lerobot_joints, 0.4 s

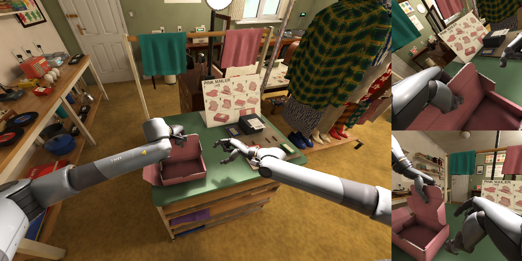R joints 14 73 -44 118 75 -3 25, 533 -159 925, 13 69 -71, 91 21 37, 40, tips 17 8 123, 27 85 125, 6 44 75, -13 40 67. L joints 48 45 -62 112 31 -62 66, 583 13 956, 3 -16 -99, -96 26 -7, 0, tips 20 -38 122, 24 -54 124, 6 -48 123, -12 -44 119. Torso joints 695. Base. Head -6 43. Camera 130 -8 1455, 73 -7 -68, -10 -100 0
{"right_j1.pos": 13.9, "right_j2.pos": 73.2, "right_j3.pos": -44.2, "right_j4.pos": 118.4, "right_j5.pos": 75.0, "right_j6.pos": -3.1, "right_j7.pos": 25.1, "right_grip.pos": 42, "right_thumb_x.pos": 17.2, "right_thumb_y.pos": 7.8, "right_thumb_z.pos": 123.4, "right_index_x.pos": 27.0, "right_index_y.pos": 84.7, "right_index_z.pos": 124.9, "right_middle_x.pos": 5.6, "right_middle_y.pos": 44.4, "right_middle_z.pos": 75.4, "right_ring_x.pos": -13.1, "right_ring_y.pos": 39.9, "right_ring_z.pos": 66.8, "left_j1.pos": 48.0, "left_j2.pos": 45.5, "left_j3.pos": -61.9, "left_j4.pos": 111.5, "left_j5.pos": 31.2, "left_j6.pos": -62.2, "left_j7.pos": 65.7, "left_grip.pos": 0, "left_thumb_x.pos": 19.6, "left_thumb_y.pos": -38.0, "left_thumb_z.pos": 122.3, "left_index_x.pos": 24.1, "left_index_y.pos": -53.7, "left_index_z.pos": 123.9, "left_middle_x.pos": 5.6, "left_middle_y.pos": -48.0, "left_middle_z.pos": 122.9, "left_ring_x.pos": -12.3, "left_ring_y.pos": -43.9, "left_ring_z.pos": 118.8, "t1.pos": 694.7, "forward.pos": 0.0, "left.pos": 0.0, "turn_left.pos": 0.0, "pan.pos": -5.7, "tilt.pos": 43.0}

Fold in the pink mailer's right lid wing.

{"right_j1.pos": 13.8, "right_j2.pos": 73.2, "right_j3.pos": -44.0, "right_j4.pos": 118.4, "right_j5.pos": 74.9, "right_j6.pos": -3.2, "right_j7.pos": 25.2, "right_grip.pos": 42, "right_thumb_x.pos": 17.0, "right_thumb_y.pos": 8.3, "right_thumb_z.pos": 123.5, "right_index_x.pos": 27.3, "right_index_y.pos": 84.9, "right_index_z.pos": 124.9, "right_middle_x.pos": 5.6, "right_middle_y.pos": 44.2, "right_middle_z.pos": 75.5, "right_ring_x.pos": -13.2, "right_ring_y.pos": 39.9, "right_ring_z.pos": 66.9, "left_j1.pos": 47.9, "left_j2.pos": 45.5, "left_j3.pos": -61.8, "left_j4.pos": 111.6, "left_j5.pos": 31.1, "left_j6.pos": -62.1, "left_j7.pos": 65.7, "left_grip.pos": 0, "left_thumb_x.pos": 21.3, "left_thumb_y.pos": -67.6, "left_thumb_z.pos": 107.3, "left_index_x.pos": 22.1, "left_index_y.pos": -34.2, "left_index_z.pos": 114.3, "left_middle_x.pos": 5.6, "left_middle_y.pos": -43.0, "left_middle_z.pos": 119.9, "left_ring_x.pos": -12.4, "left_ring_y.pos": -43.7, "left_ring_z.pos": 118.7, "t1.pos": 694.4, "forward.pos": 0.0, "left.pos": 0.0, "turn_left.pos": 0.0, "pan.pos": -5.5, "tilt.pos": 43.0}
